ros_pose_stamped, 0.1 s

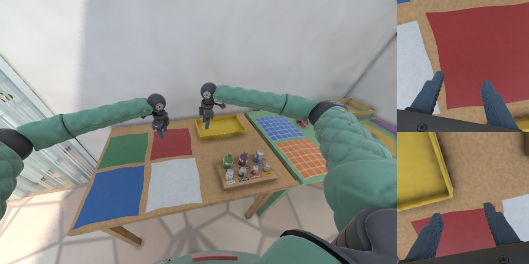R 751 -194 185, 0 5 -100, -100 4 0, 57. L 747 64 158, 3 2 -100, 92 -39 2, 52. Base. Head -12 42. Camera 147 -20 694, 72 -15 -68, -21 -98 0
right_pose: {position: {x: 0.7512, y: -0.1937, z: 0.1846}, orientation: {x: -0.692, y: 0.721, z: 0.017, w: 0.017}}
right_gripper: {position: 0.0570}
left_pose: {position: {x: 0.7474, y: 0.0640, z: 0.1582}, orientation: {x: -0.834, y: -0.551, z: -0.019, w: 0.000}}
left_gripper: {position: 0.0522}
base: {forward: 0.0000, left: 0.0000, turn_left: 0.000}
head: {pan: -0.210, tilt: 0.734}

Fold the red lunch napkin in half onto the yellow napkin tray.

right_pose: {position: {x: 0.7731, y: -0.1502, z: 0.1688}, orientation: {x: -0.692, y: 0.721, z: 0.009, w: 0.012}}
right_gripper: {position: 0.0520}
left_pose: {position: {x: 0.7743, y: 0.0966, z: 0.1512}, orientation: {x: -0.791, y: -0.611, z: -0.013, w: 0.002}}
base: {forward: 0.0000, left: -0.0001, turn_left: 0.000}
